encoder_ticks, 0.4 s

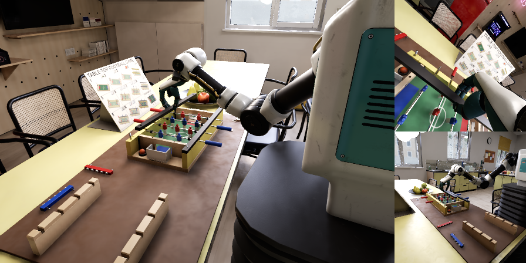R joints 38 20 84 17 -81 -8, 610 -390 919, 2 -12 -99, 100 5 1, 15, tips 15 31 124, 24 61 125, 7 61 126, -10 43 56, -22 42 51. Torso joints 335. Base. Camera 67 414 1286, 42 -79 -45, -88 -47 0
2482,2281,2999,2237,1125,1953,15,15,31,124,24,61,125,7,61,126,-10,43,56,-22,42,51,335,0,0,2048

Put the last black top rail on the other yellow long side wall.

2476,2277,3019,2230,1115,1957,0,17,50,118,22,52,122,6,51,122,-10,43,56,-22,42,51,335,35,-48,2047
